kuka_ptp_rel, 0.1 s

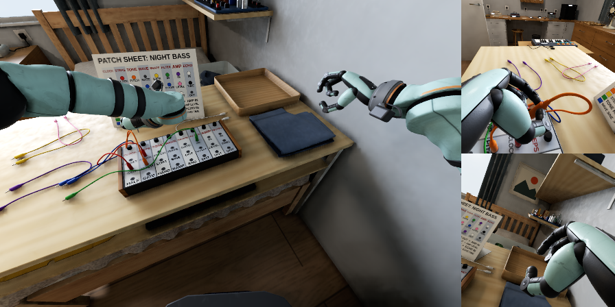R joints 35 70 -1 122 77 -54 62, 545 -239 1097, 44 52 -73, 84 6 55, 13, tips 14 22 91, 14 57 91, 5 37 62. L joints 115 42 -119 81 -146 117 -23, 636 283 962, 66 36 -66, 48 -88 0, 0, tips 13 -29 90, 16 -47 92, 6 -38 52. Torso joints 199. Base. Head -3 38. Camera 174 -5 1317, 67 -4 -74, -5 -100 1

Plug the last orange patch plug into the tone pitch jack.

R: PTP_REL {A1 0.10, A2 0.01, A3 -0.05, A4 -0.04, A5 0.02, A6 -0.03, A7 0.02}
R: GRIP(12.9)
L: PTP_REL {A1 -1.93, A2 -5.47, A3 -1.70, A4 -5.88, A5 0.59, A6 4.23, A7 2.11}
L: GRIP(0.0)
